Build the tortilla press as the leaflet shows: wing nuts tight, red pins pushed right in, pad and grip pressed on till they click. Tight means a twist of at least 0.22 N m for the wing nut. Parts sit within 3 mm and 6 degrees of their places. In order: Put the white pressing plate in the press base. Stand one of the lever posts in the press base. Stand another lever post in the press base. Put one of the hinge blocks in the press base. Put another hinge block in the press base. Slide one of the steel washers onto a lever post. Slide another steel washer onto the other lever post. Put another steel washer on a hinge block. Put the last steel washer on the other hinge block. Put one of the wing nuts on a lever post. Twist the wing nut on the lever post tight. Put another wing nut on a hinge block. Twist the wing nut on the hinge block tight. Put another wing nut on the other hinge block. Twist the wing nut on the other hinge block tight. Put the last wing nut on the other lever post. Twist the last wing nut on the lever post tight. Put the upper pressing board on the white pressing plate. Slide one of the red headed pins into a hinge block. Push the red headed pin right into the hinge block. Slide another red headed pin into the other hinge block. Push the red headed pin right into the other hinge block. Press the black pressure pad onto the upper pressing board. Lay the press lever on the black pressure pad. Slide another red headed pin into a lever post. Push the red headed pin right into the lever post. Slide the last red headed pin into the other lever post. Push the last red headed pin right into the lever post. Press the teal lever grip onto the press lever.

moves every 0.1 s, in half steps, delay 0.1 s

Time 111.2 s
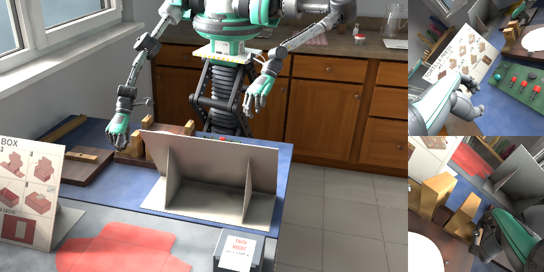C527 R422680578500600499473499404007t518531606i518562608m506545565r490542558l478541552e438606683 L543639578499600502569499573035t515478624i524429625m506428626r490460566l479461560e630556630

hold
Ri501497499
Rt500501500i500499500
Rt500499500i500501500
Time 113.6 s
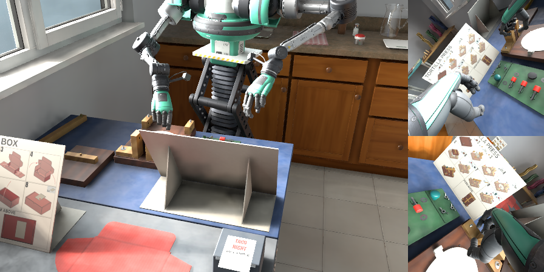C527 R472659582500600499521499402015t517526606i517568608m506543574r490540566l478539560e438609685 L543639578499600502569499573035t515478624i524429625m506428626r490460566l479461560e630556630

R610538506500468500500
R601552508501472498500
R585570504500476500500
R566578504500482500500
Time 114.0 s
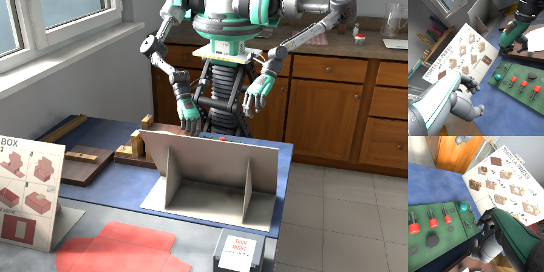C527 R495668583500600500542500409015t517526606i517568608m506543574r490540566l478539560e449611680 L543639578499600502569499573035t515478624i524429625m506428626r490460566l479461560e630556630

R539572503500490500500
R515556501498496499500
R504534501
R499516502
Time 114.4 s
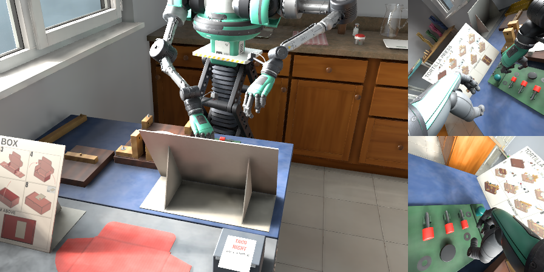C527 R502683584500600500548500412015t517526606i517568608m506543574r490540566l478539560e456613679 L543639578499600502569499573035t515478624i524429625m506428626r490460566l479461560e630556630

R498506499
hold
hold
R500498500
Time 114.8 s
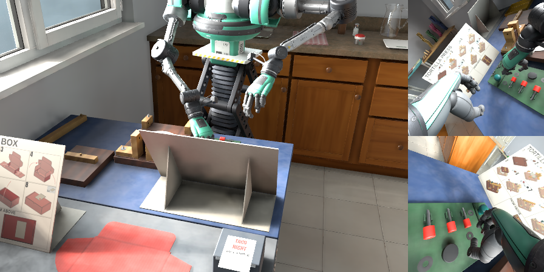C527 R502684584500600499548499412015t517526606i517568608m506543574r490540566l478539560e457614679 L543639578499600502569499573035t515478624i524429625m506428626r490460566l479461560e630556630

hold
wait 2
R500508500
R497522501
R497530501
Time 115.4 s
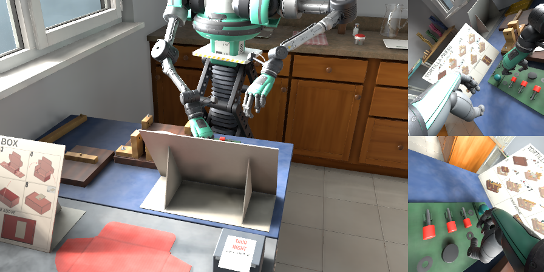C527 R502686584500600499548500412015t517526606i517568608m506543574r490540566l478539560e458614679 L543639578499600502569499573035t515478624i524429625m506428626r490460566l479461560e630556630

R500530500
R500524500
R500516500500498500500
R500510500
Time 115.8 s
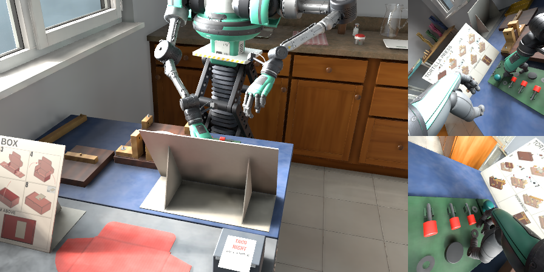C527 R502691584500600499549500413015t517526606i517568607m506543574r490540566l478539560e461614678 L543639578499600502569499573035t515478624i524429625m506428626r490460566l479461560e630556630

R499506502
hold
Ri500501501
R499502502
hold
Rt500505501i500496501
hold
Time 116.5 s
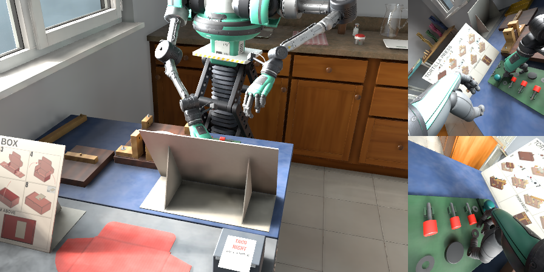C527 R502691584500600499549499413015t517526606i517568607m506543574r490540566l478539560e461614678 L543639578499600502569499573035t515478624i524429625m506428626r490460566l479461560e630556630

Rt500504500i500496500
Ri500495501
Rt500502500
Rt500499500i500500501
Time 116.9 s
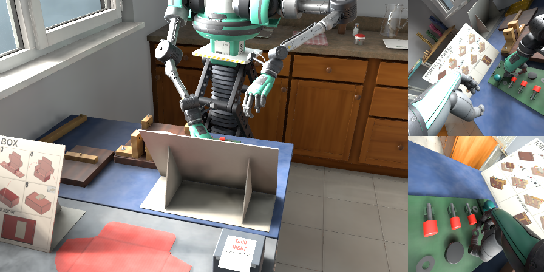C527 R502691583500600499549499413008t517530607i518563608m506543574r490540566l478539560e461614678 L543639578499600502569499573035t515478624i524429625m506428626r490460566l479461560e630556630

Rt500501499i500499499m500500499r500500499l501500499
Rt500502498i500497498m500500497r500500497l501500497
R499502504t501504498i501495498
Ri501495499m500500497r500500497l500500497
Rt500503499m500500497r500500497
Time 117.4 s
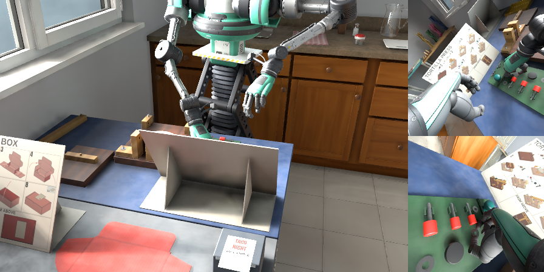C527 R502691584500600499549499413008t518530606i518562607m507543571r490540563l479539557e461614678 L543639578499600502569499573035t515478624i524429625m506428626r490460566l479461560e630556630

Rm500500497r500500497l500500498
R500500500m500500497r500500497l501501498
R500496500
R497492501m500500497r500501498l500501498
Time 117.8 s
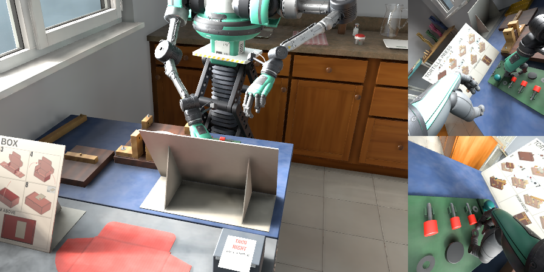C527 R502691584500600500549500413008t518530607i518562608m507544567r490540559l479540554e461614678 L543639578499600502569499573035t515478624i524429625m506428626r490460566l479461560e630556630

R495482502e477492500
R494468506e463490502
R478452522498500499500m500501499r499501499e439498523
R455442546497500497500
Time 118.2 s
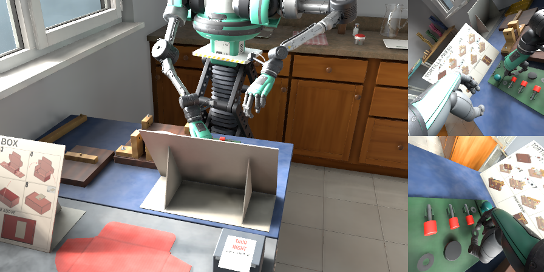C527 R501686585500600499549499413008t518530607i518562608m507544565r490541558l479541553e452613680 L543639578499600502569499573035t515478624i524429625m506428626r490460566l479461560e630556630

R433444564493500495500
R423456577494500494500e410510594
R417468581494500494500e419502599
R415472581493500495500e421486600
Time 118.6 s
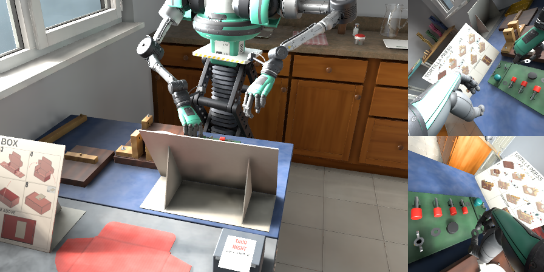C527 R486675599503600494548493413008t518530607i518562608m507544564r490542558l478541553e433615699 L543639578499600502569499573035t515478624i524429625m506428626r490460566l479461560e630556630

R415474581493500495500
R416476583494500494500
R414474582494500494500
R414474582491500495500
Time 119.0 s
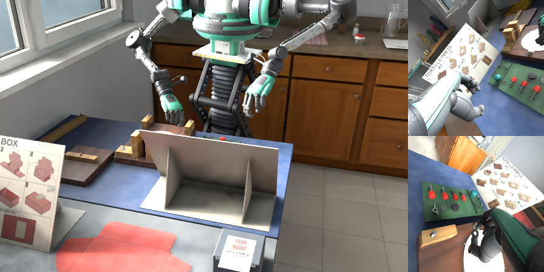C527 R468670616506599488548486413008t518530607i518562608m507544564r490542558l478541553e418607721 L543639578499600502569499573035t515478624i524429625m506428626r490460566l479461560e630556630

R415474581491500495500
R415474581493498495500
R415482581494498494500
R417498579492500493500
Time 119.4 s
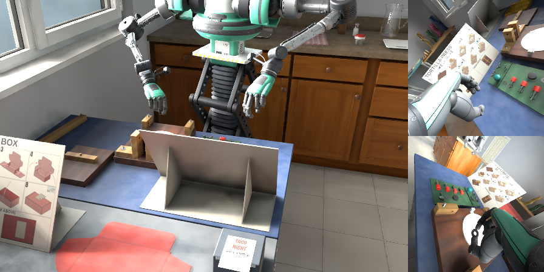C527 R450664633510598482548479415008t518530607i518562608m507544564r490542558l478541553e410593740 L543639578499600502569499573035t515478624i524429625m506428626r490460566l479461560e630556630

R434514562493502495500
R455530537t500504498i500496498r500501500
R477532517498500499500t500503499
R492522506t500501501i500499502m500499510r500499509l500498507
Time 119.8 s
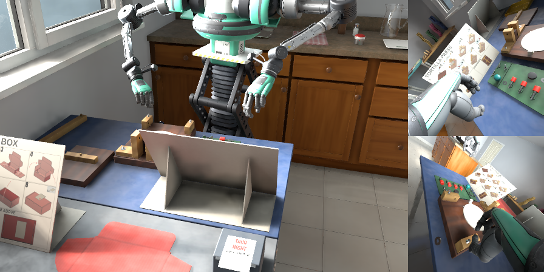C527 R439668644512597478547475415002t518534605i519557606m507544564r490542558l478541553e410589747 L543639578499600502569500573035t515478624i524429625m506428626r490460566l479461560e630556630

Rt500503502i500497502
Rt500503501r500499506
Rt500504500i501495500l501500501
Rt500503500
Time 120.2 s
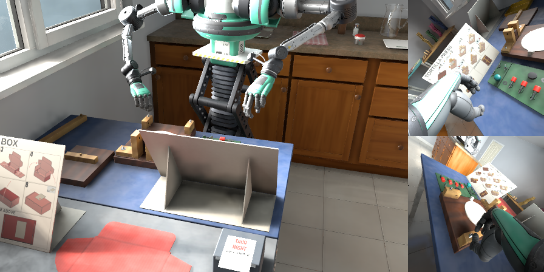C527 R438670644512597477547474415000t518537606i519554608m507543574r490540566l478539559e410589747 L543639578499600502569499573035t515478624i524429625m506428626r490460566l479461560e630556630

Rt500504500
Rt500504500
Rt500500499i500498499
R501486503500498500500t500502498i500496498m500500498r500500498l500501499
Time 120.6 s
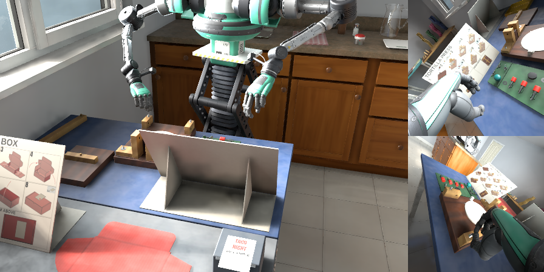C527 R438670644512597477547474415000t518540607i519552609m507543574r490540566l479539559e410589747 L543639578499600502569499573035t515478624i524429625m506428626r490460566l479461560e630556630

R504466506502494501500l500500498
R515450518507482505500t500500499i500500499m500500498r500500498
R527444537513466511500t500494501i499508500m499500500r500499500l501500500
R539454552518452515500t500487501i498516500m499500502r500500502l500500502
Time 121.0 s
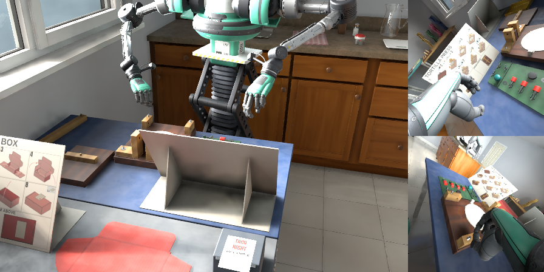C527 R440662648512598482555478419000t517539606i519552608m507543572r490540564l479539558e408583749 L543639578499600502569499573035t515478624i524429625m506428626r490460566l479461560e630556630

R547472561521444518500t500486501i498517500m500500502
R540490554519450517500t500490501
R529506540512462513500t499496500
R517514523508476507500
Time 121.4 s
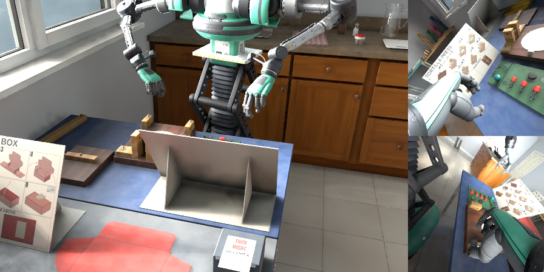C527 R448657660502600497582497443017t517525607i517570608m506543574r490540566l478539560e408582748 L543639578499600502569499573035t515478624i524429625m506428626r490460566l479461560e630556630

R509514511t500499499
R503508503502498501500
hold
hold
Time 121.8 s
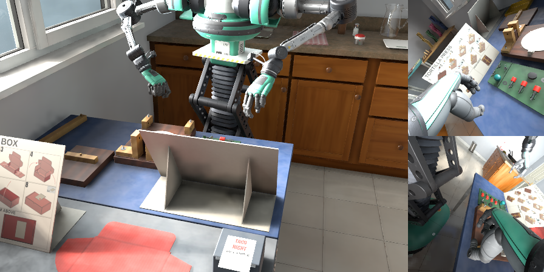C527 R450660662500600500586500449018t517524606i517570608m506543574r490540566l478539560e408583748 L543639578499600502569499573035t515478624i524429625m506428626r490460566l479461560e630556630

B499500501
B494500508
B486499521
B476497536
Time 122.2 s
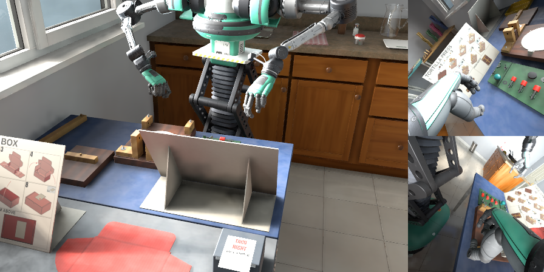C527 R451660662500600500587500450018t517524606i517570608m506543574r490540566l478539560e408583747 L546640579499600502567499574035t515478624i524429625m506428626r490460566l479461560e634556635

B468495548
B461494559
B455494567
B452493572
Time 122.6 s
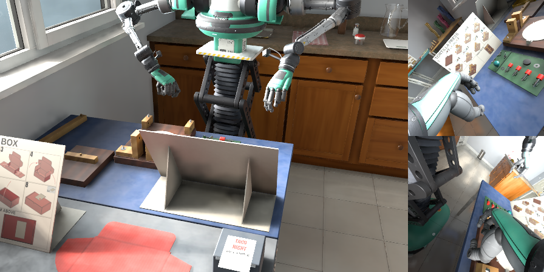C527 R464660665500600500593500464018t517524606i517570608m506543574r490540566l478539560e408583742 L570639598499600502555499583035t515478624i524429625m506428626r490460566l479461560e650556670

B451492574
B451492574
B454493569
B459494562
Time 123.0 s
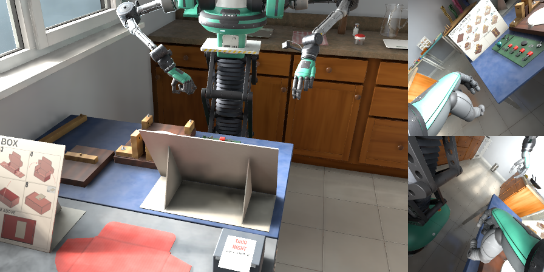C527 R481660673500600500599500486018t517524606i517570608m506543574r490540566l478539560e409583735 L599639631498600501536500593035t515478624i524429625m506428626r490460566l479461560e661556717

B465496552
R498502495500500500500 B473497540
B482498526
B492499512
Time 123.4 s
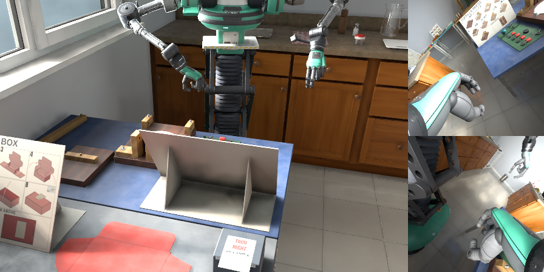C527 R491660680500600499600500500018t517524606i517570608m506543574r490540566l478539560e411583732 L614639655498600500522500597035t515478624i524429625m506428626r490460566l479461560e663556745

hold
hold
hold
R501498503
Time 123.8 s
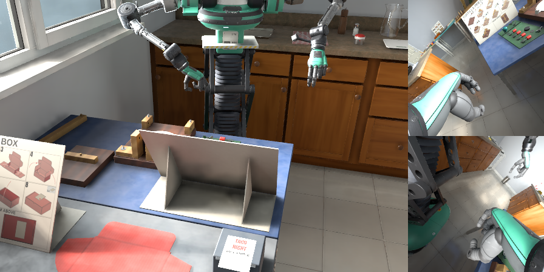C527 R491660680500600500600500501018t517524606i517570608m506543574r490540566l478539560e411583732 L615639656498600501521499598035t515478624i524429625m506428626r490460566l479461560e663556746

hold
hold
hold
hold
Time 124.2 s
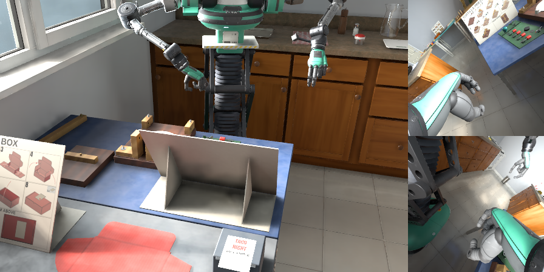C527 R491660680500600500600500501018t517524606i517570608m506543574r490540566l478539560e411583732 L615639657498600501521500598035t515478624i524429625m506428626r490460566l479461560e663556746

hold
R500504500 L500504500
R499512502e499516502 L499512502e501510498
R499522502e499528502 L499522502e499516497
